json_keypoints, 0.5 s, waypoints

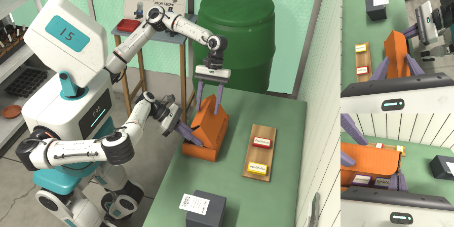R 502 126 89, 82 4 -58, 4 -100 0, 2. L 498 233 164, 3 -47 -88, -100 -6 0, 62. Base. Camera 805 -770 1105, -31 67 -68, 92 39 -4
{"right": {"points": [403.7, 121.2, 157.8, 501.3, 136.9, 88.8, 502.3, 114.8, 88.8]}, "left": {"points": [494.4, 289.7, 269.7, 457.0, 230.5, 164.0, 538.7, 235.5, 164.0]}, "base": [0.0, 0.0, 0.000]}

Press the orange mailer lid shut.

{"right": {"points": [403.2, 120.6, 158.2, 500.4, 143.5, 89.4, 502.1, 108.3, 89.0]}, "left": {"points": [493.3, 291.2, 263.9, 465.2, 232.8, 158.0, 528.9, 236.9, 158.0]}, "base": [0.2, -0.1, 0.000]}
